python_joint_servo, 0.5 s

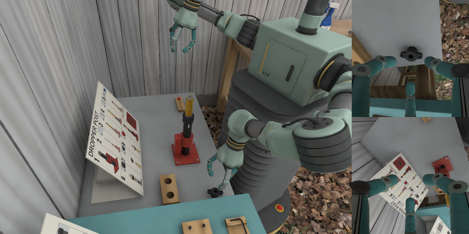R joints 113 63 -70 134 -127 143 101, 355 -303 410, 29 -8 -95, -9 99 -10, 50, tips 0 -33 146, 29 16 146, -29 16 146. L joints 98 23 -128 128 -144 81 -95, 406 126 90, 26 8 -96, -96 12 -25, 56, tips 0 36 147, 31 -18 147, -31 -18 147. Torso joints 337. Base. Camera 797 452 799, -38 -65 -66, -87 49 3
right.servo_j([1.970, 1.103, -1.221, 2.337, -2.220, 2.487, 1.768])
right.gripper.move(0.050)
right.move_thumb(0.000, -0.033, 0.146)
right.move_index(0.029, 0.016, 0.146)
right.move_middle(-0.029, 0.016, 0.146)
left.servo_j([1.714, 0.397, -2.237, 2.242, -2.516, 1.411, -1.655])
left.gripper.move(0.056)
left.move_thumb(0.000, 0.036, 0.147)
left.move_index(0.031, -0.018, 0.147)
left.move_middle(-0.031, -0.018, 0.147)
torso.move(0.337)
base.move(0.000, 0.000, 0.000)

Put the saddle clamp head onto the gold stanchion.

right.servo_j([1.975, 1.101, -1.222, 2.333, -2.219, 2.490, 1.764])
left.servo_j([1.603, 0.476, -2.177, 1.964, -2.152, 1.202, -2.010])
left.move_thumb(0.000, 0.037, 0.147)
left.move_index(0.032, -0.018, 0.147)
torso.move(0.336)
